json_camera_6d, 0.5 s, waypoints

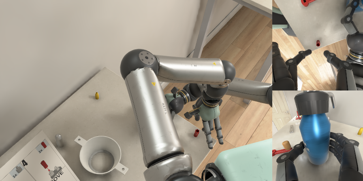R 61 105 1276, -83 48 -28, -55 -68 48, 62, tips 0 -42 144, 23 38 146, 0 38 146, -23 38 146. L 247 125 1210, -4 59 80, -40 -75 53, 33, tips 0 26 145, 23 -102 130, 0 -25 146, -23 -101 131. Base. Camera 1139, 4 -59 -80
{"right": {"position": [0.061, 0.105, 1.276], "rotation": [-0.038, -0.552, -0.833, -0.551, -0.684, 0.479], "gripper": 0.062, "thumb": [0.000, -0.042, 0.144], "index": [0.023, 0.038, 0.146], "middle": [0.000, 0.038, 0.146], "ring": [-0.023, 0.038, 0.146]}, "left": {"position": [0.247, 0.125, 1.210], "rotation": [-0.916, 0.301, -0.266, -0.400, -0.747, 0.531], "gripper": 0.033, "thumb": [0.000, 0.026, 0.145], "index": [0.023, -0.102, 0.130], "middle": [0.000, -0.025, 0.146], "ring": [-0.023, -0.101, 0.131]}, "base": [0.000, 0.000, 0.000]}

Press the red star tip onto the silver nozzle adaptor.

{"right": {"position": [0.061, 0.104, 1.276], "rotation": [-0.040, -0.554, -0.832, -0.550, -0.683, 0.481], "gripper": 0.048, "thumb": [0.000, -0.008, 0.135], "index": [0.023, 0.019, 0.143], "middle": [0.000, 0.019, 0.143], "ring": [-0.023, 0.019, 0.143]}, "left": {"position": [0.243, 0.149, 1.245], "rotation": [-0.916, 0.301, -0.266, -0.400, -0.747, 0.531], "gripper": 0.027, "thumb": [0.000, 0.022, 0.145], "index": [0.023, -0.102, 0.130], "middle": [0.000, -0.020, 0.146], "ring": [-0.023, -0.103, 0.129]}, "base": [0.000, 0.000, 0.000]}
